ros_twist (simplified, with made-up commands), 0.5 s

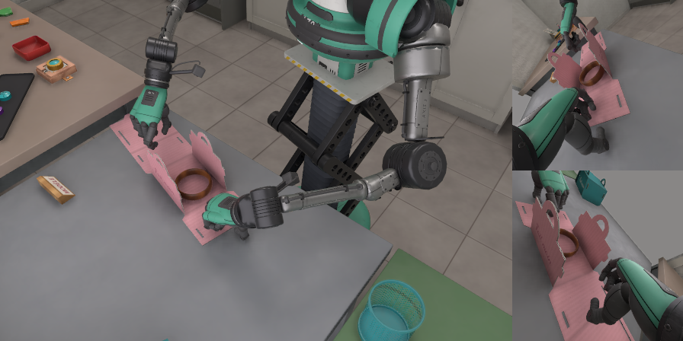R 494 -102 45, 3 3 -100, 81 58 4, 22, tips 16 21 107, 17 73 108, 6 44 75, -10 40 66, -21 39 59. L 486 189 -3, 2 -8 -100, -22 97 -8, 22, tips 17 -21 106, 17 -73 108, 6 -44 74, -10 -40 66, -22 -39 60. Base. Camera 754 658 762, -40 -55 -73, -80 60 0

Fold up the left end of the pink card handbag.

right_twist: {linear: {x: 0.004, y: -0.007, z: -0.093}, angular: {x: -0.02, y: 0.03, z: 0.00}}
right_gripper: {position: 0.022}
right_thumb: {thumb_x: 0.000, thumb_y: 0.000, thumb_z: 0.000}
right_index: {index_x: 0.000, index_y: 0.000, index_z: 0.000}
right_middle: {middle_x: 0.000, middle_y: 0.000, middle_z: 0.000}
right_ring: {ring_x: 0.000, ring_y: 0.000, ring_z: 0.000}
right_little: {little_x: 0.000, little_y: 0.000, little_z: 0.000}
left_twist: {linear: {x: 0.000, y: 0.000, z: 0.000}, angular: {x: 0.00, y: 0.00, z: 0.00}}
left_gripper: {position: 0.023}
left_thumb: {thumb_x: 0.000, thumb_y: 0.000, thumb_z: 0.000}
left_index: {index_x: 0.000, index_y: 0.000, index_z: 0.000}
left_middle: {middle_x: 0.000, middle_y: 0.000, middle_z: 0.000}
left_ring: {ring_x: 0.000, ring_y: 0.000, ring_z: 0.000}
left_little: {little_x: 0.000, little_y: 0.000, little_z: 0.000}
cmd_vel: {linear: {x: 0.000, y: 0.000}, angular: {z: 0.000}}
